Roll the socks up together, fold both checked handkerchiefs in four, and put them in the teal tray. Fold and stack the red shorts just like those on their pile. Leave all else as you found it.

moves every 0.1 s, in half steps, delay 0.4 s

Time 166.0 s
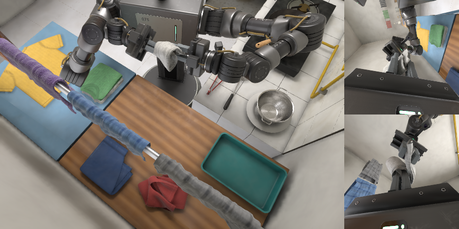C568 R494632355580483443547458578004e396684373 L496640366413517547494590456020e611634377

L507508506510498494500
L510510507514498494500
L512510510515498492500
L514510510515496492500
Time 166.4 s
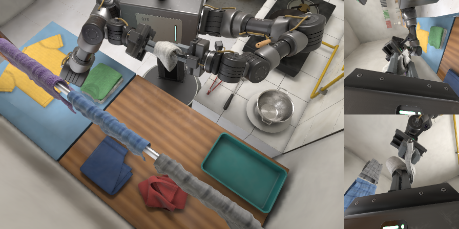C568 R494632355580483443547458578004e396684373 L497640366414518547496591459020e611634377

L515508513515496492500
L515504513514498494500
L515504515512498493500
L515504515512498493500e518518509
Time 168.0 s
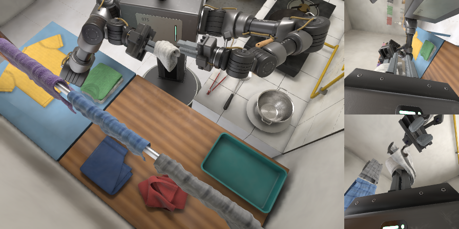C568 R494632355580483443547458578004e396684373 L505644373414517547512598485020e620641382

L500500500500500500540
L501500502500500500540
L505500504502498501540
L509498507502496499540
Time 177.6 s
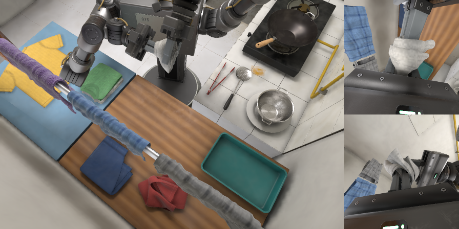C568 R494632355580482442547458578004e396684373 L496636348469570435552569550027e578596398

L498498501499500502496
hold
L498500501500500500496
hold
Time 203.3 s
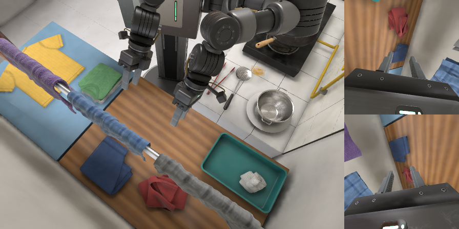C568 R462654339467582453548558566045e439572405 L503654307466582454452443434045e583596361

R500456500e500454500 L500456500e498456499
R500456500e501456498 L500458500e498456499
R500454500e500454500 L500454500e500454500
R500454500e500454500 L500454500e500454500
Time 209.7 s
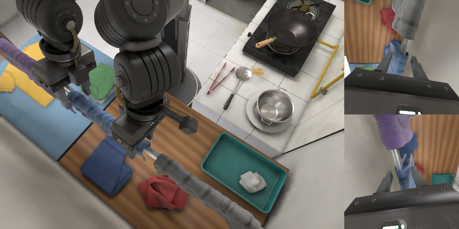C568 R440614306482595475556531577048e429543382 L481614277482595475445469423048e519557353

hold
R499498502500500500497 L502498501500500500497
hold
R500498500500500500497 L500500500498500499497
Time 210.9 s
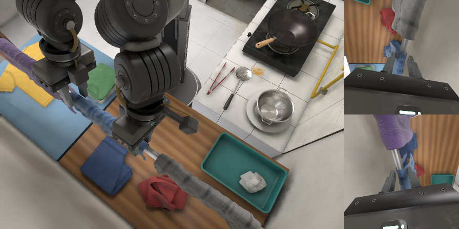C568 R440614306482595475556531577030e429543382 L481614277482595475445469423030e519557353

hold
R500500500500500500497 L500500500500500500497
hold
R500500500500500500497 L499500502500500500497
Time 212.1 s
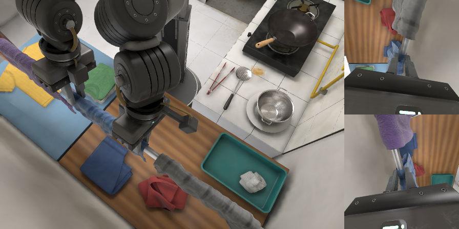C568 R440614306482595475555531577018e430543382 L481614277482595475445469423018e519557353

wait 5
R502500501 L500498500
R501498502 L500496500
R501496502 L502494501
R503492505 L501490502
R503490505 L501486502
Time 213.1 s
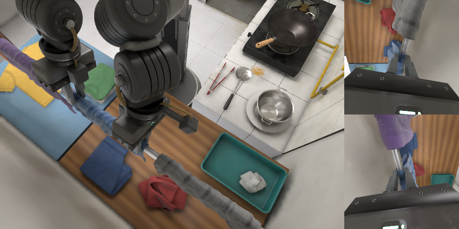C568 R440613306482595475555531577018e429543382 L481614277482595475445469423018e519557353

R505488505 L501484502
R505488505 L501484504
R505488505 L501486504
R503490505500500500497 L501488502
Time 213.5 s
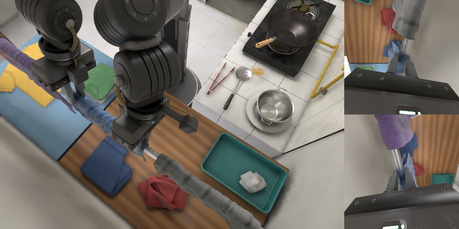C568 R441613306482595475555531577018e430543382 L481613277482595475445469422018e519557353

R501492502 L502492501500500500497
R501492502500500500497 L502492501
R501492502 L501490502500500500497
R501492502500500500497
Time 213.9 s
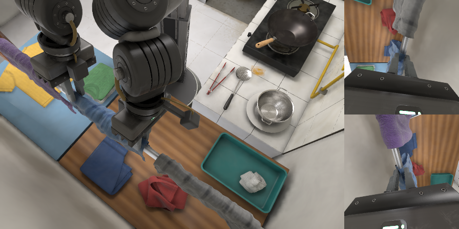C568 R441610307482595475555531577014e430542383 L482610278482595475445469423016e519555353

R501494502 L501494504500500500497
R501496502500500500497
L500498500500500500497
hold
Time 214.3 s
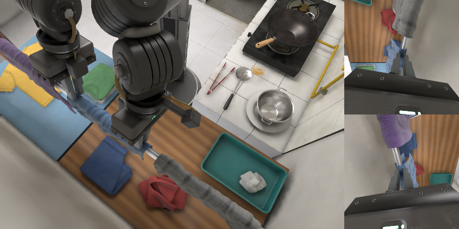C568 R442609307482595475555531577006e431541383 L482609278482595475445469423009e520554354

R498500499
R500500500 B500500500
hold
hold
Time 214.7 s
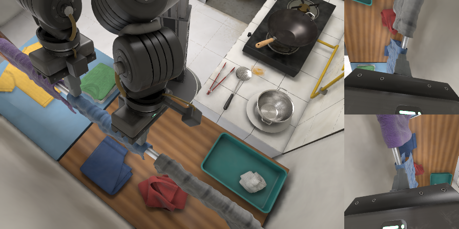C568 R442609307482595475555531577000e431540384 L482608278482595475445469423000e519554354

hold
R501498502500500500540 L501498502500500500540
R501494504500500500540 L503494503500500500540
R504484507499500502540 L506486508499500502540
R507476512499498504540 L509480513497500503535
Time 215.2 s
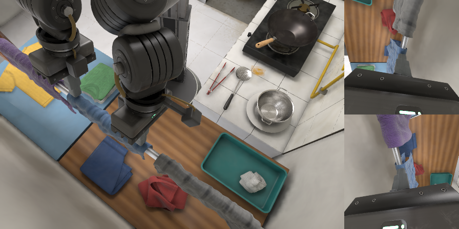C568 R442609307482595475555531577000e431541383 L482608278482595475445469423000e519554354

R511468520496494507532 L513474518494500507500e580458498
R512464524495490511500 L521470522491498510500
R509462526491488518500 L522470525487498515500
R507464527490484522500 L518474524484498518500
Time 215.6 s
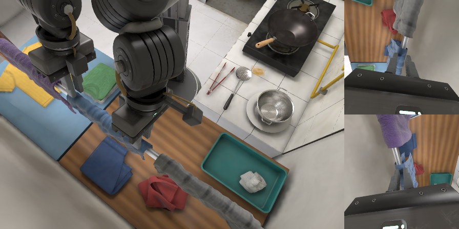C568 R442607308481595475555531577025e432539385 L483607279482595474445468423036e524551354

R505468526487482525500 L517480521481498522500
R504472524487480525500 L515484521479498521500
R502474523486480527500 L515486521479498523500
R504472524486480527500 L514486523479498523500
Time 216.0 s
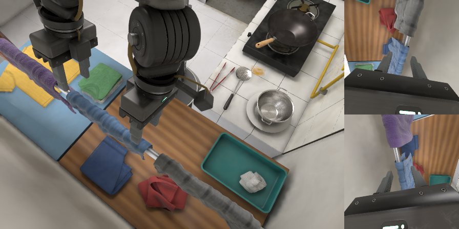C568 R444600312475592469546540579050e432532390 L486602283475591467448459425049e546545353

R506472524488482528500 L517486521481498524500
R506472524488482528500 L519484522481498524500
R506472523486480527500 L519484520481498524500e583536509
R506472523486480527500 L517484521479498523500e576538509
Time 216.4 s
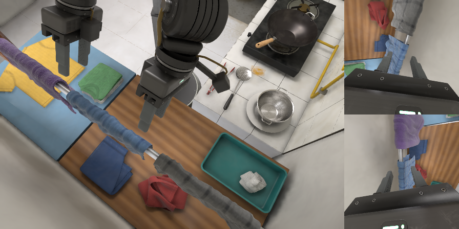C568 R445595316465584458530552580050e433527395 L489599286464583456456444430049e563547353

R506472524486480527500 L517484521479498523500
R506472524489480526500e523474538 L517484521479498521500
R504472522489482524500 L517484521481498522500
R505474520489484524500 L515486519482498520500
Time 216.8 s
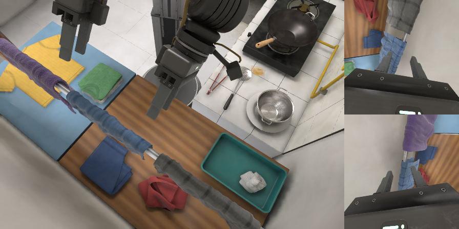C568 R446589322456571444506564577050e437520403 L493595291452567444469427439049e584554355

R505480518491486518500 L513488514485498515500
R505486512492490514500 L507492510490498512500
R500492506496494507500 L503496505494500507500
R497498503499498504500 L499498502
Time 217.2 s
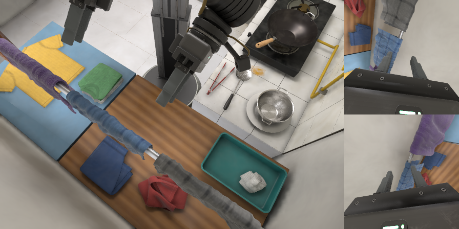C568 R447584326453558433485569570050e441515409 L496592295444551435482416450049e596560358

R498498501
hold
hold
hold
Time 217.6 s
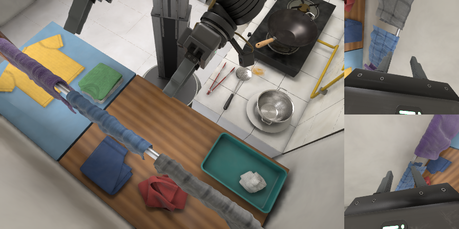C568 R448581328453550428474571566050e442514412 L498590297441543431488411455049e599563359

R500502500
R500508500e501508502 L500506500e502508501
R498516499e501516502 L500516500e502516501
R498524499e499524502 L500526500e502526501
R500530500e500532500 L500532500e502532501
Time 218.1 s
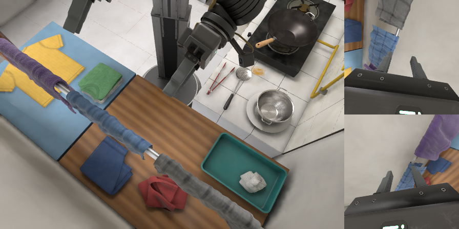C568 R448581328453550428474570566050e442514412 L498590297441543431488411455049e599563359

R500540500e500540500 L500540500e502540501
R500548500e501546498 L500548500e502546501
R500554500e501548496 L500554500e502552499
R500554500e501548496 L499554502e502552499
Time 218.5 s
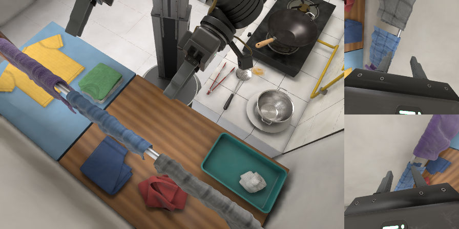C568 R448584328453550428474570566050e442518412 L498594297441543431488411455049e600567359

R500550500e501548498 L500550500e502548501
R499546502e500548500 L500544500e502546501
R499546502e500546500 L500544500e500546500
R499546502e500544500 L499544502e500546500
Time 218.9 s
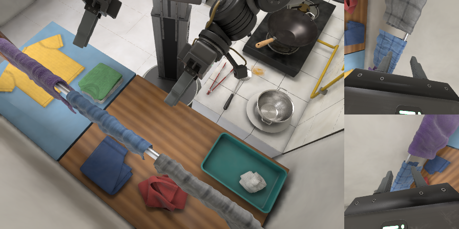C568 R448593328453550428474570566050e442525412 L498602297441543431488411455049e600575359

R500544500e500544500 L498544501e500544500
R500544500e500546500 L500546500e500546500
R500544500e499546502 L500544500e502546501
R499546502e500546500 L500546500e502546501
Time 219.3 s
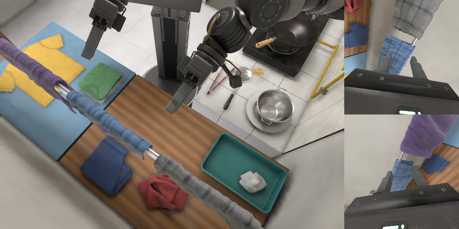C568 R448603328453550428474570566050e443536411 L498613297441543431488411455049e600586359

R499544502e500546500 L500544500e500544500
R500548500e501546498 L500546500e500546500
R500546500e500546500 L500546500e502546501
R500544500e500546500 L500544500e500546500
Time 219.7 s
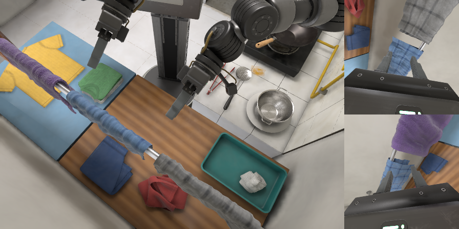C568 R448611328453550428474570566050e443543411 L498621297441543431488411455049e600593359

R500542500e499546502 L500544500e500546500
R500544500e500546500 L498544501e500546500
R498546501e500546500 L498546501e500546500
R498548501e500546500 L499546502e502546501
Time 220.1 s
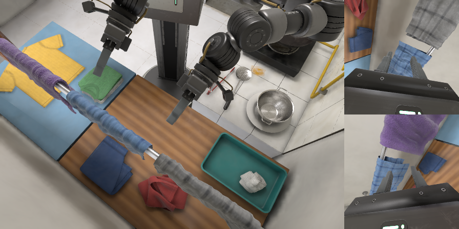C568 R448621328453550428474570566050e443554411 L498631297441543431488411455049e600604359

R500544500e500546500 L500544500e502544501
R500546500e500546500 L500544500e502546501
R500546500e500546500 L500544500e500546500
R499546502e500546500 L500546500e502546501
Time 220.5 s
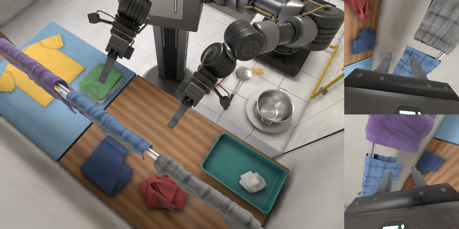C568 R448630328453550428474570566050e442563411 L498640297441543431488411455049e600613359

R500544500e500544500 L500544500e502544501
R500542500e500544500 L500544500e502544501
R500542500e500544500 L499544502e500544500
R499542502e499544502 L499544502e500544500
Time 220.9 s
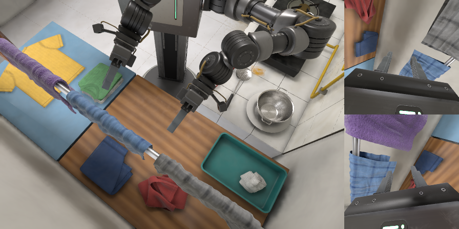C568 R448638328453550428474570566050e443570411 L498648297441543431488411455049e600620359

R499546502e500546500 L498544499e500546500
R500548500e500546500 L498546499e500546500
R500546500e500546500 L500544500e502546501
R500538500e499542504 L500540500e501542502
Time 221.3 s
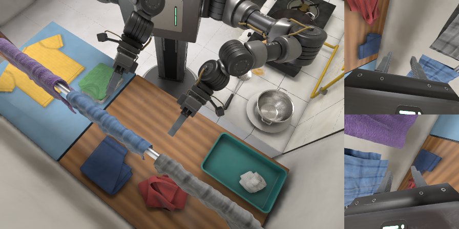C568 R448648328453550428474570566050e442581411 L498657297441543431488411455049e600631359

R499530502e498540508 L500532500e501538502
R500522500e498530506 L499522502e499528502
R498514499e499518502 L499512502e499516502
Re501506498 Le502504501
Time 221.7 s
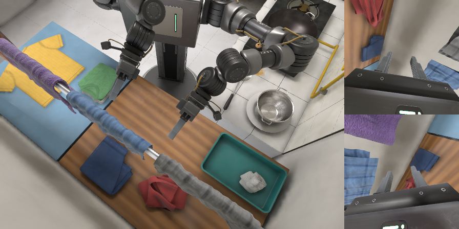C568 R448656328453550428474570566050e443588411 L498665297441543431488411455049e600637359

hold
hold
hold
hold
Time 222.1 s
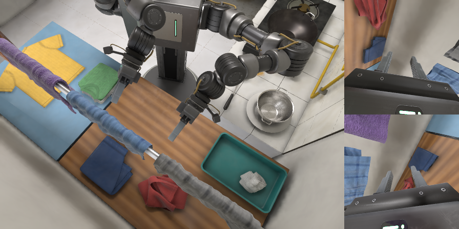C568 R448661328453550428474570566050e442594412 L498670297441543431488411455049e600643359

R500500500499498502500 L498500499498500501500
R500498500
R499496498496496505500 L497496497493500504500
R497494497495492509500 L495492495486500504500
R493490494491488516500 L492488491479500507500
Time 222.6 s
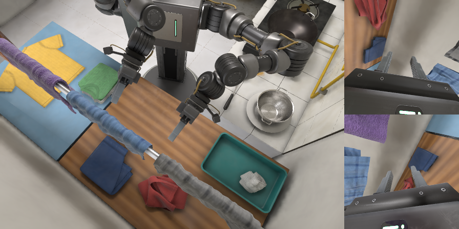C568 R448661328453550428474570566050e442594412 L498670297441543431488411455049e600643359

R492488491490486520500 L488484490473502509500
R493484490487484523500 L487482488468502512500
R493484488486482527500 L489480488465502513500
R493484488486480527500 L489480488463500512500
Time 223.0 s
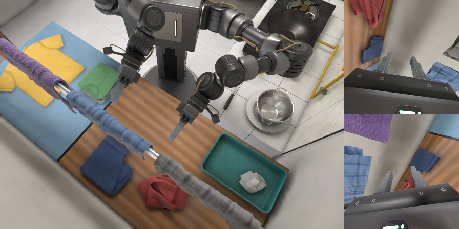C568 R448660328453547425470571564050e443594412 L497669296440538429490409460049e600645359

R493484490486480527500 L487478488463500512500e503560490
R491482489486480527500 L487478488463500512500e497564489
R493482490486480527500e494504492 L487478488463502514500e493566488
R493482490486480527500e482508482 L488478490463502514500
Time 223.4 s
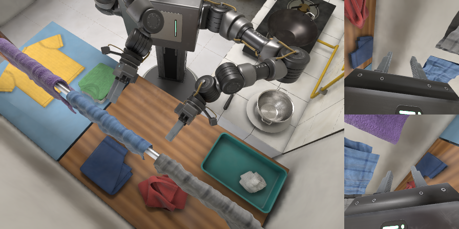C568 R446657325456532416450569553050e445594413 L495665294437516424497402482049e603656357

R493484490486480527500e483508481 L488478490461500514500
R493484490487482525500 L488478490461500512500
R494484490486482527500 L488480492461502514500
R496484491486480527500 L490478493463502514500
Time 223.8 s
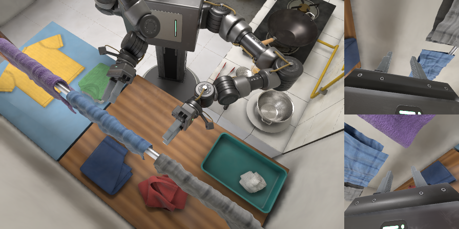C568 R445654324462518409434563540050e445594413 L493662292437495423504400502049e602665356

R496484491486480527500 L490478493463500514500
R493482490486480527500 L488478492463500512500
R492484491486480527500 L487480494463500512500
R494486492487482525500 L488480497463502512500
